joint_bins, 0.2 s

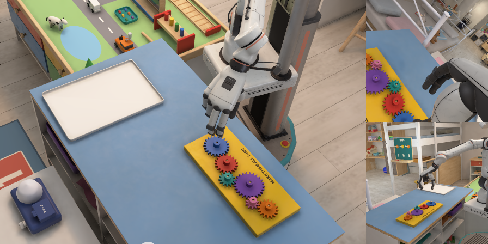R joints -61 -3 110 -36 48 27, 367 465 198, 0 -1 -100, 82 57 0, 72, tips 22 20 176, 34 113 178, 9 113 177, -14 57 94, -30 56 85. Torso joints 377. Camera 949 1374 1455, -28 -58 -77, -93 37 5

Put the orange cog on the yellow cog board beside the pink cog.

done
